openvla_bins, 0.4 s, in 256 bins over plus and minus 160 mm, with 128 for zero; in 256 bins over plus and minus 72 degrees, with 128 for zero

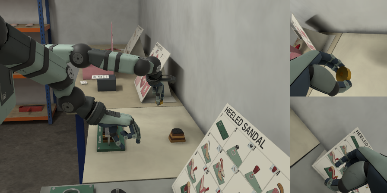R -43 128 879, 32 89 32, 94 -34 2, 20, tips 12 17 104, 13 62 105, 5 36 62, -9 34 56. L 59 20 1354, 0 95 30, -22 30 -93, 25, tips 13 -20 104, 21 -58 105, 5 -57 105, -9 -36 47. Base. Camera 553, 1 -95 -31

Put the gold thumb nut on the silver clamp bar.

128 128 128 128 128 128 63 128 128 128 128 128 128 128 128 128 128 128 128 89 134 110 128 79 113 32 128 128 128 128 128 128 128 128 128 128 128 128 128 128 128
